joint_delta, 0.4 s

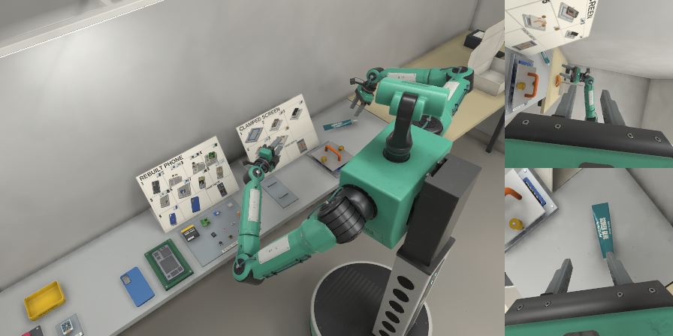R joints 93 86 -107 94 -71 60 -52, 533 -551 125, 25 33 -91, 79 -61 0, 56. L joints 37 33 -46 109 -68 30 -146, 565 -17 253, 21 -98 4, 1 4 100, 40. Torso joints 650. Base. Camera -288 865 1357, 54 -45 -71, -71 -70 -9

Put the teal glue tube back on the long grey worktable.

done
